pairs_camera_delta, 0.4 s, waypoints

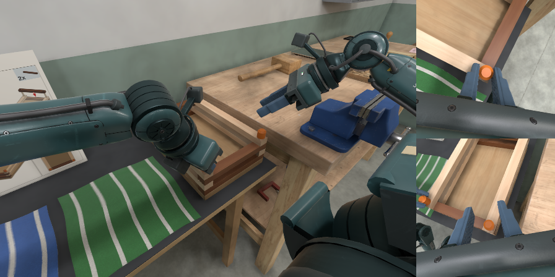R 137 -77 495, -69 37 62, 35 -58 74, 38. L -8 54 437, 30 42 85, 81 35 -46, 21. Base. Head -39 38. Camera 422, 0 -79 -61

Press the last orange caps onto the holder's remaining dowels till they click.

R: position x=+0 y=-1 z=+0 | L: position x=-1 y=+0 z=+0 rotation rx=-0.1 ry=+0.0 rz=+0.1 grip=+19 | base forward=+0 left=+0 turn_left=+0.0
